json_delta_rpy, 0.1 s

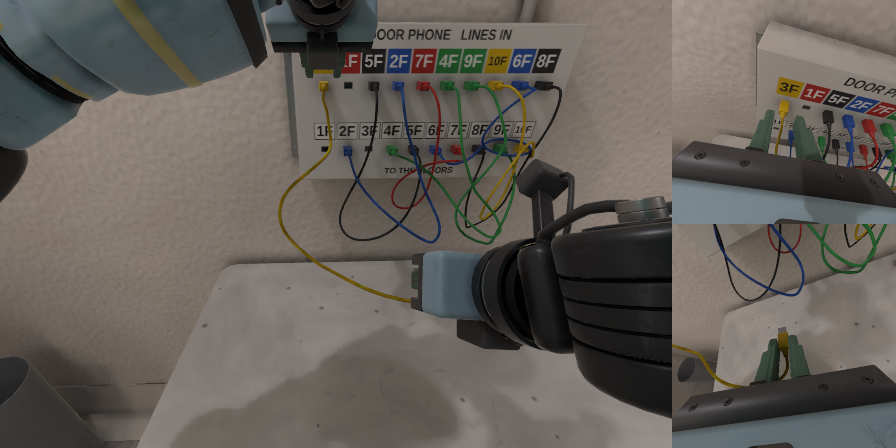R 488 -96 984, 75 19 -63, 11 -98 -16, 14. L 693 37 1193, 87 6 -49, 7 -100 0, 28. Base. Head 2 31. Camera 241 3 1206, 86 3 -51, 3 -100 0

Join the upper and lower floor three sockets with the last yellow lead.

{"right": {"position": {"x": 0.0, "y": 1.0, "z": 1.0}, "grip": 0.00}, "left": {"position": {"x": -11.4, "y": -0.4, "z": 8.3}}}
